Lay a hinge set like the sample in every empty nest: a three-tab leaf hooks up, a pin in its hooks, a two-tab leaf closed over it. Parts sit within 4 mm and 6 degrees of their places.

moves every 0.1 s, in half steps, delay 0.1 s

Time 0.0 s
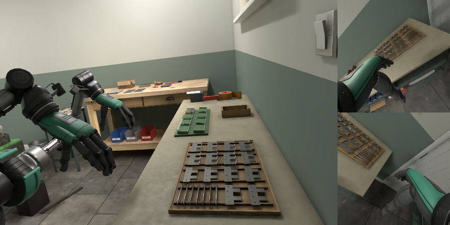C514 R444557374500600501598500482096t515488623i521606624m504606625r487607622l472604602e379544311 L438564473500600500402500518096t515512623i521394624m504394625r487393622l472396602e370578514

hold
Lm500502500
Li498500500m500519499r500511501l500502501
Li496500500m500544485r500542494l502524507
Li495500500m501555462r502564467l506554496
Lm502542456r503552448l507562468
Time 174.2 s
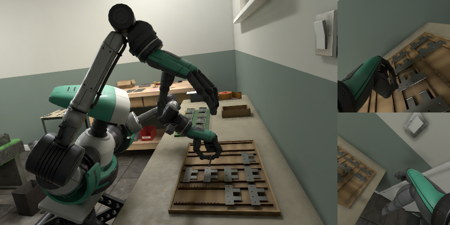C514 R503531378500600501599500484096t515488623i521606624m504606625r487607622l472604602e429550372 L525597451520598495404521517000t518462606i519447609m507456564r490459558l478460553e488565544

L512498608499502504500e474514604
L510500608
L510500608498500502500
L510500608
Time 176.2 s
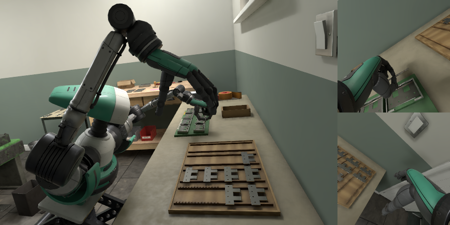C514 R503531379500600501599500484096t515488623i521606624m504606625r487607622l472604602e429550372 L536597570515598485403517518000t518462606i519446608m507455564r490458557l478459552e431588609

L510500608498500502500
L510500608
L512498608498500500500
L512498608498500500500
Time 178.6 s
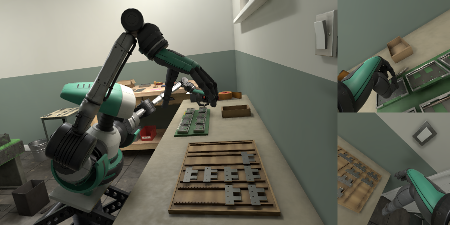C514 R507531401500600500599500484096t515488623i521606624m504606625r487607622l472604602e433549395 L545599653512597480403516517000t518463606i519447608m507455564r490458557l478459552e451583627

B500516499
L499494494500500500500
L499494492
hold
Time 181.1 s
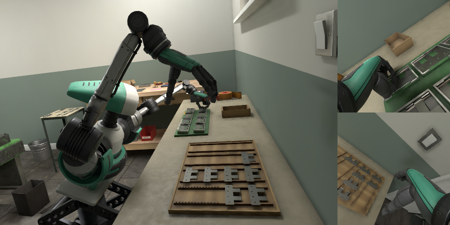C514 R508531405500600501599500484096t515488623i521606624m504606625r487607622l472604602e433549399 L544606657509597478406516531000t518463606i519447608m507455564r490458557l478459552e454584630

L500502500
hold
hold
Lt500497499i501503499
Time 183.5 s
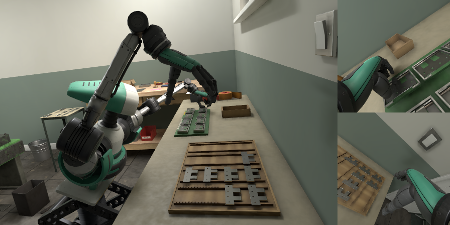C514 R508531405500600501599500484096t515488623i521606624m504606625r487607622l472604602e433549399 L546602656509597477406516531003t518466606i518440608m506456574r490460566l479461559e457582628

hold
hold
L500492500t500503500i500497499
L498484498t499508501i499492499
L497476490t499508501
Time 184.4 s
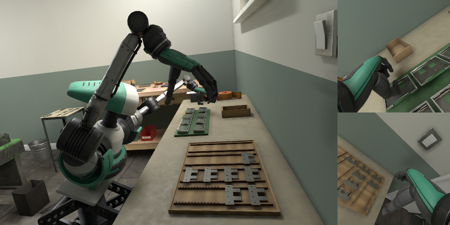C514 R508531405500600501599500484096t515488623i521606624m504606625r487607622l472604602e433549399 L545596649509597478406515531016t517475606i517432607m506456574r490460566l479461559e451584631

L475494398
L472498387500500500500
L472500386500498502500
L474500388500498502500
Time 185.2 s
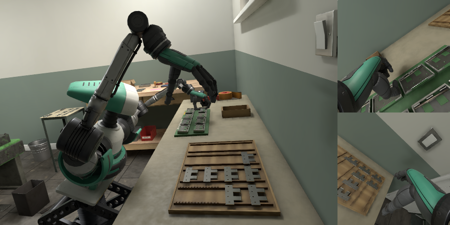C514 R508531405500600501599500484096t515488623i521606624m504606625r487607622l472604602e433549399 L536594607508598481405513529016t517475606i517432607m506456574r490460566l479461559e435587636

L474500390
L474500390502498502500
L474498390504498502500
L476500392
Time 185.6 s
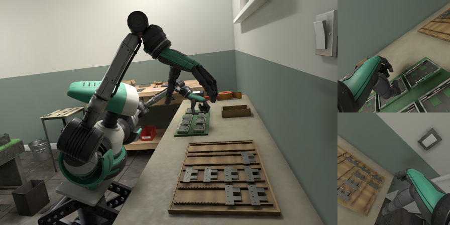C514 R508531405500600501599500484096t515488623i521606624m504606625r487607622l472604602e434549399 L531594584507598482405512528016t517475606i517432607m506456574r490460566l479461559e438587635

L476500392504498502500
L474500392e559480481
Re496496499 L474500390504498502500e562472476
L474500392e569468469
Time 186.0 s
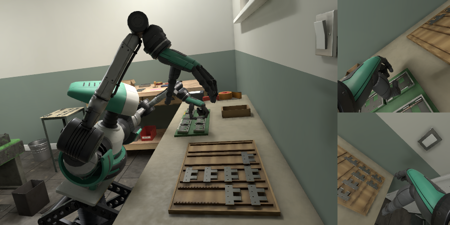C514 R508531405500600501599500484096t515488623i521606624m504606625r487607622l472604602e433549399 L526595560506599486404510527016t517475606i517432607m506456574r490460566l479461559e448585632

L474500392504498501500
L476500390504496502500
L474500390504496502500
L474498392504498502500
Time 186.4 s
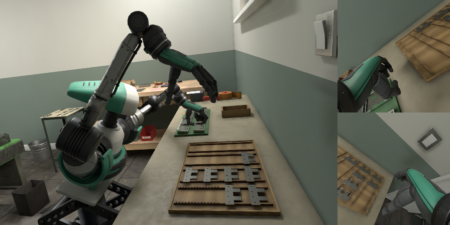C514 R508531405500600501599500484096t515488623i521606624m504606625r487607622l472604602e433549399 L521595537505599489404508525016t517475606i517432607m506456574r490460566l479461559e464578624

L476498392504498502500e573460419
L476500392e562458407
L476500392504498501500e557460403
L476502392504498501500e550464396
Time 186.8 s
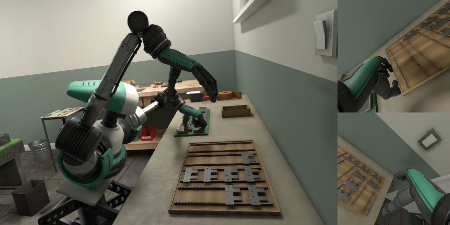C514 R508531405500600501599500484096t515488623i521606624m504606625r487607622l472604602e433549398 L516594513504600491403506524016t517475606i517432607m506456574r490460566l479461559e480569606

L476498392504496501500
L474498392
L474498390502498502500
L476500390502498502500e511476386
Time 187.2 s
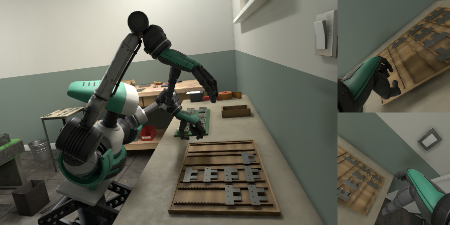C514 R508531405500600501599500484096t515488623i521606624m504606625r487607622l472604602e433549399 L511595487503600495402504521016t517475606i517432607m506456574r490460566l479461559e491562577

L476500390502498500500e501478387
L476500392502498500500e492484388
L475504394502498500500e484490387
L478514406502498500500e482498405
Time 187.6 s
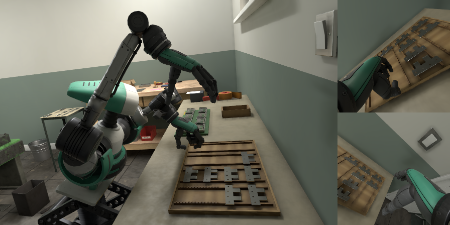C514 R508531405500600501599500484096t515488623i521606624m504606625r487607622l472604602e433549399 L507595467502600497402502520016t517475606i517432607m506456574r490460566l479461559e491558558

L480526421502500500500e478496423
L487532442502500502500e477490445
L491532461
L495524475500498500500
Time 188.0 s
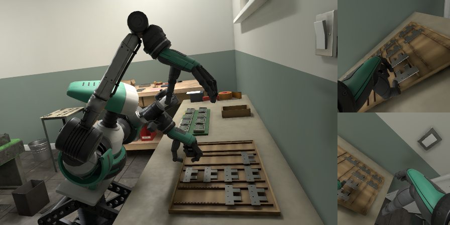C514 R508532405500600501599500484096t515488623i521606624m504606625r487607622l472604602e433549399 L503600450500600500402500519016t517475606i517432607m506456574r490460566l479461559e486557540

L496518485
hold
L500502500500500500500
hold
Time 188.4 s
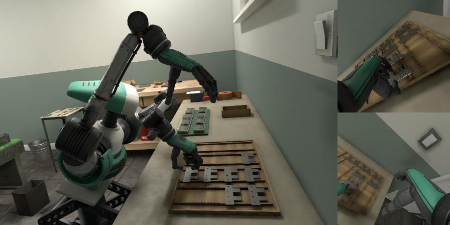C514 R508531405500600501599500484096t515488623i521606624m504606625r487607622l472604602e433549399 L502604446500600500402500518016t517475606i517432607m506456574r490460566l479461559e485558536

hold
L500510500
L500522498
L500524498
L500516500
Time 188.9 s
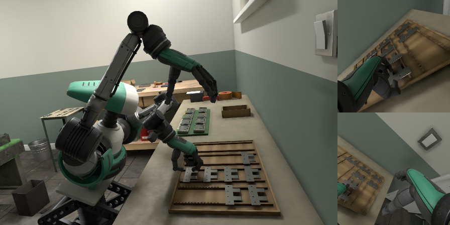C514 R508531405500600501599500484096t515488623i521606624m504606625r487607622l472604602e433549399 L502606446500600500402500518016t517475606i517432607m506456574r490460566l479461559e486559536

L500510500
L500506500
L498504500
hold
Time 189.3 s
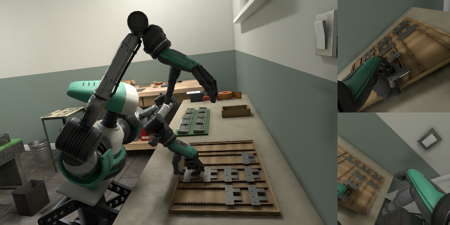C514 R508531405500600501599500484096t515488623i521606624m504606625r487607622l472604602e433549399 L502609445500600500402500518016t517475606i517432607m506456574r490460566l479461559e486561536

hold
hold
Lt500496500i500505500
hold
hold
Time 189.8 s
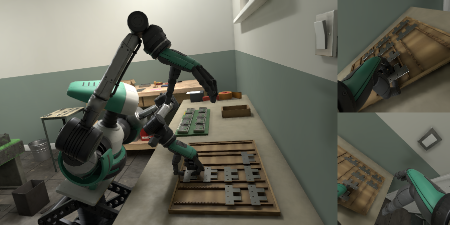C514 R508531405500600501599500484096t515488623i521606624m504606625r487607622l472604602e433549399 L502609445500600500402500518011t517472606i517435608m506456574r490460566l479461559e486561536

Lt500497500i500505500
Lt500502500i500501500
Lt500499499i500503498m500500498r500500498l500500499
L500496500m500500497r500500497l500500497
L500490500t501496499i501504499m500500497
L500478502m500500497r500500497
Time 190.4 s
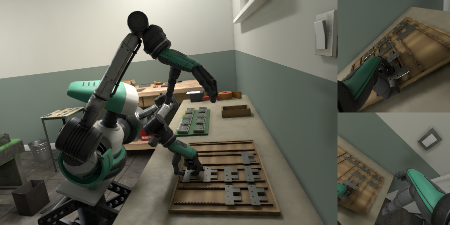C514 R508531405500600501599500484096t515488623i521606624m504606625r487607622l472604602e433549399 L502609445500600500402500518009t517471606i518437607m506456572r490460564l478460557e486560536

L499466504t500497499m500500497r500500497l501499498
L504458519t500496499i500504499m500500497l501499498e496476518
L509458541m500500497r500500497l501499498
L513464568m500500497l500500498
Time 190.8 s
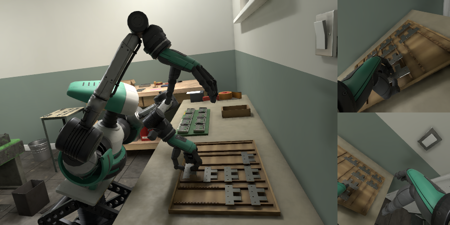C514 R508532405500600501599500484096t515488623i521606624m504606625r487607622l472604602e433549399 L503602448500600500402500518009t518470607i518437608m506456568r490460561l479460555e486557540

L518476593
L522488608i501505498m500499498r500499498l500499498e519494605
L522496612
L522498612
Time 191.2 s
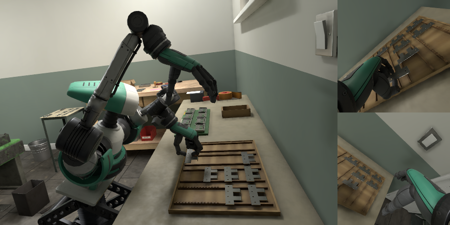C514 R508531405500600501599500484096t515488623i521606624m504606625r487607622l472604602e433549399 L507597468501600499402501518009t518470607i518437608m506456565r490459558l479459552e490555561

L522500612r500498499
L522500612500500500500e490516612
L522500612e479516612
L522500612e472522609
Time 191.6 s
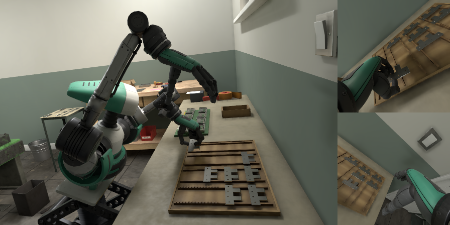C514 R508532405500600501599500484096t515488623i521606624m504606625r487607622l472604602e433549399 L511597492501600499402501518009t518470607i518438608m506455565r490458557l479458552e488559585

L522498612e464528606
L522500610e459534600
L522498608500500500500e449534596
L522498610
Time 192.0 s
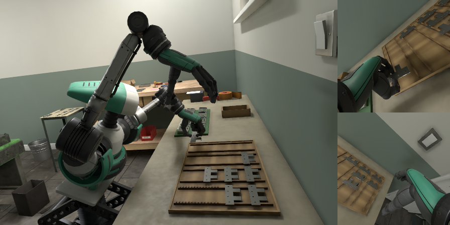C514 R508531405500600501599500484096t515488623i521606624m504606625r487607622l472604602e433549399 L516598515501600499402501518009t518470607i518438608m506455565r490457557l479458552e478566607

L520498611500500500500
L522498610
L524498608500500500500
L524498610
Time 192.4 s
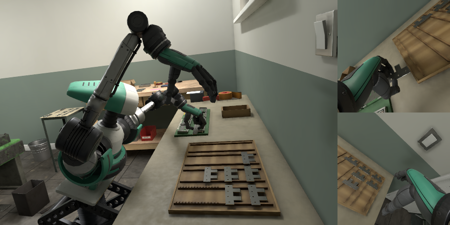C514 R508531405500600501599500484096t515488623i521606624m504606625r487607622l472604602e433549399 L519597536501600498402501518009t518470607i518438608m506455565r490457557l479458552e468573620

L522498610
L522498610498498498500
L522498610
L522498610
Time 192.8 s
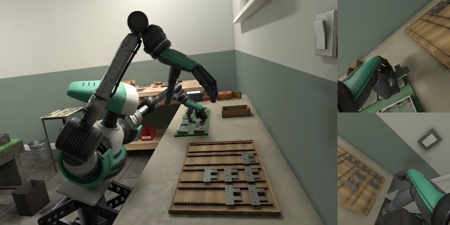C514 R508531405500600501599500484096t515488623i521606624m504606625r487607622l472604602e433549399 L525597563502600497402502518009t518470607i518438608m506455565r490457557l479458552e449583632

L524498610
L524498610
L524498610
L524498610500500498500
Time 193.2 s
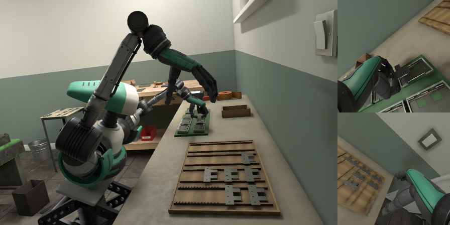C514 R508531405500600501599500484096t515488623i521606624m504606625r487607622l472604602e433549399 L529597586501600497402502518009t518470607i518438608m506455565r490457557l479458552e440587635

L522498610
L522498612e487510504
L522498612498500500500e498506504
L524498610e504502501
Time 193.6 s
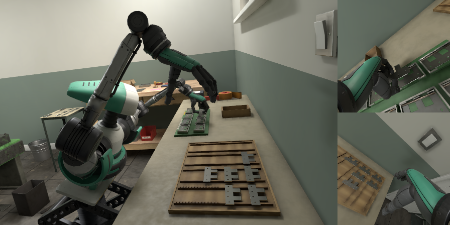C514 R508532405500600501599500484096t515488623i521606624m504606625r487607622l472604602e433549399 L534597610502600496402502518009t518470607i518438608m506455565r490457557l479458552e437588635

L524496610e508494497
L522498610e517494496
L524498612502498498500
L523502604
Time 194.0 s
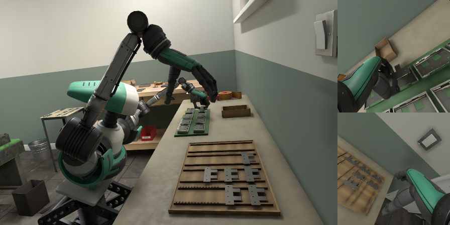C514 R508531405500600501599500484096t515488623i521606624m504606625r487607622l472604602e433549399 L538597634502600495402503518009t518470607i518438608m506455565r490457557l479458552e440587635

L520506591500500498500
L516508577
L512512560
L509514541
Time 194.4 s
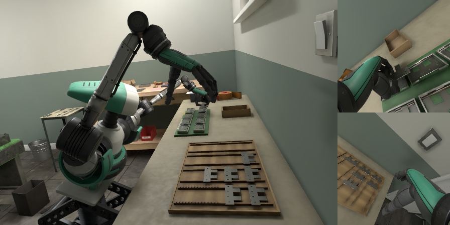C514 R508531405500600501599500484096t515488623i521606624m504606625r487607622l472604602e433549399 L541599651502600494402503518009t518470607i518438608m506455565r490457557l479458552e446585633

L507510525
L504506515
hold
hold
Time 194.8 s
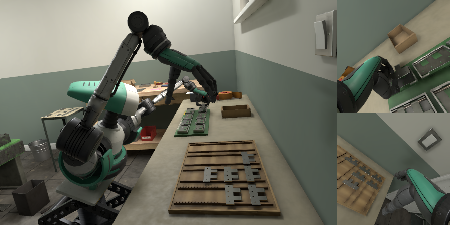C514 R508531405500600501599500484096t515488623i521606624m504606625r487607622l472604602e433549399 L543601658503600494402504518009t518470607i518438608m506455565r490457557l479458552e449584632

hold
L489502505494498501500
L479506507488498502500
L479510507486498502500
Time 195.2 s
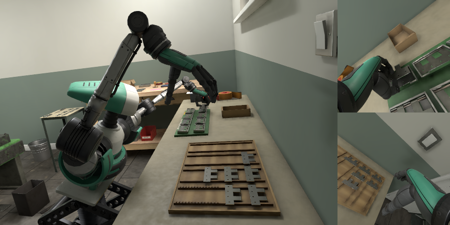C514 R508531405500600501599500484096t515488623i521606624m504606625r487607622l472604602e433549399 L541602658502600492402503517009t518470607i518438608m506455565r490457557l479458552e449584632

L483510506490498503500
L490512503
L496512501
L498512500
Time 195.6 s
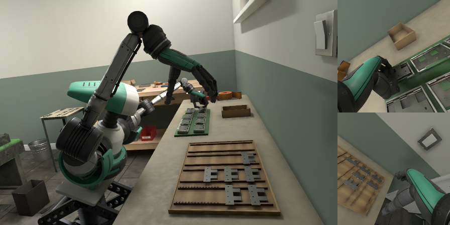C514 R508531405500600501599500484096t515488623i521606624m504606625r487607622l472604602e433549399 L538605659501599486401503516009t518470607i518438608m506455565r490457557l479458552e447585633

L498510500
hold
hold
hold
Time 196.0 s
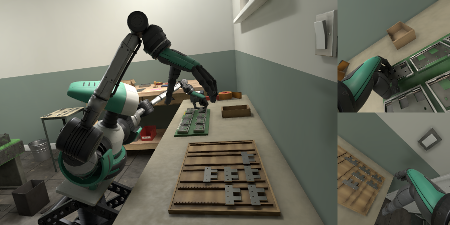C514 R508531405500600501599500484096t515488623i521606624m504606625r487607622l472604602e433549399 L538606659501599486401503516009t517471607i518438608m506455565r490457557l479458552e446586633

hold
hold
hold
hold
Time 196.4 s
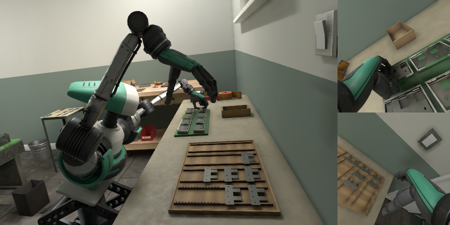C514 R508531405500600501599500484096t515488623i521606624m504606625r487607622l472604602e433549399 L538606659501599486401503516009t517471607i518438608m506455565r490457557l479458552e446586633

L500496500
L500490500
L502484500
L508482499t501495497i501503499
L515484496
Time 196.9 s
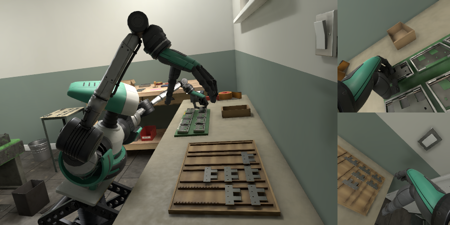C514 R508531405500600501599500484096t515488623i521606624m504606625r487607622l472604602e433549399 L539604659501599486401503516009t518470607i518438608m506455565r490457557l479458552e448585633

L519486496
L516492498
L510496497
L504498499
